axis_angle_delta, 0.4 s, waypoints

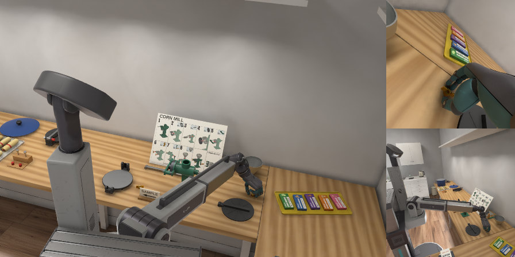R 695 -439 15, 0 1 -100, -19 -98 -1, 28, tips 15 26 122, 24 70 123, 6 67 123, -8 32 78, -18 32 70. Base. Camera -830 -231 1285, 86 8 -51, 12 -99 5

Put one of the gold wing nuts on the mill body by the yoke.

position: 0.0 0.0 -0.1; gripper: 1.7; thumb: 0.0 0.6 0.0; index: 0.0 -0.3 0.0; middle: 0.0 -0.8 0.0; ring: 0.0 0.0 -0.1; little: 0.0 0.1 0.1
base: 0.0 0.0 0.0
